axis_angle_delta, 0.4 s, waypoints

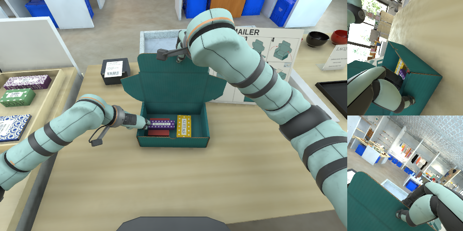R 554 -14 280, 32 20 -93, 94 0 33, 0, tips 13 34 104, 18 43 106, 2 43 105. L 467 119 58, 42 0 -91, 0 100 0, 4, tips 13 -31 104, 18 -47 105, 5 -47 105. Base. Head 0 45. Camera 146 0 548, 60 0 -80, 0 -100 0

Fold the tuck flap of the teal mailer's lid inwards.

right position: -1.8 0.0 -0.8; rotation: 0.03 -1.00 0.00 15.7; thumb: 0.4 2.8 -1.6; index: -0.3 -2.1 -1.1; middle: 0.2 -0.8 -0.5
left position: 0.0 0.0 -0.3; rotation: 0.69 0.72 -0.05 0.2; gripper: 0.0; thumb: 0.4 -2.8 -1.5; index: -0.3 2.1 -1.1; middle: 0.0 1.0 -0.5
base: 0.0 0.0 0.0
